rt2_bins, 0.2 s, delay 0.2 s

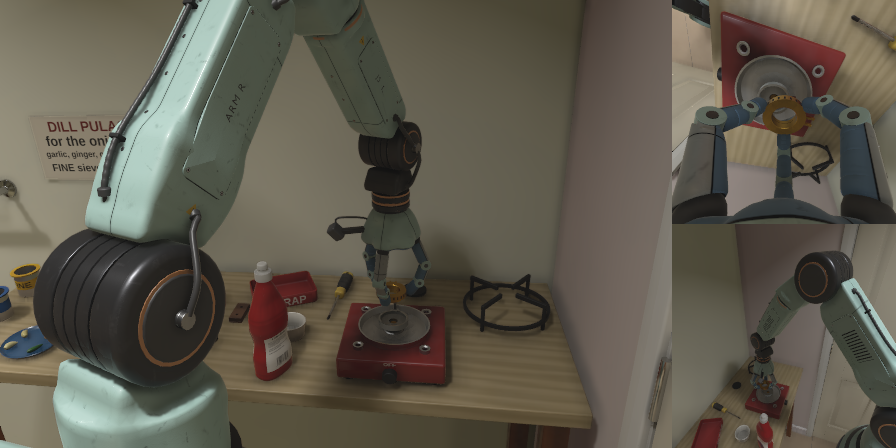R 438 -121 118, 0 1 -100, 99 -11 0, 45, tips 0 -30 146, 27 16 146, -26 15 146. Base. Camera -361 -308 598, 87 30 -40, 31 -95 -5

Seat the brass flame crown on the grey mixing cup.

0 126 127 126 128 128 128 201 128 128 128 128 128 128 128 128 128 128 128 128
